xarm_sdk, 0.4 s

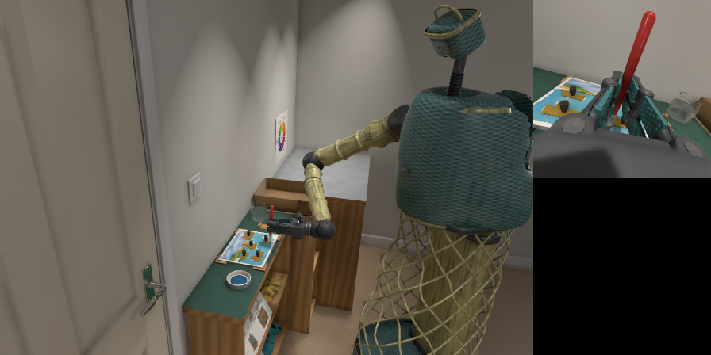R 654 -230 117, 87 -50 -6, -50 -87 1, 12. Camera 1033 1161 944, -23 -89 -38, -97 24 1
arm.set_servo_cartesian([653.9, -230.2, 116.6, 174.4, -86.8, -24.3])
arm.set_gripper_position(94)

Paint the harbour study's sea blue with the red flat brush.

arm.set_servo_cartesian([641.4, -252.4, 114.3, 166.2, -86.6, -16.1])
arm.set_gripper_position(0)
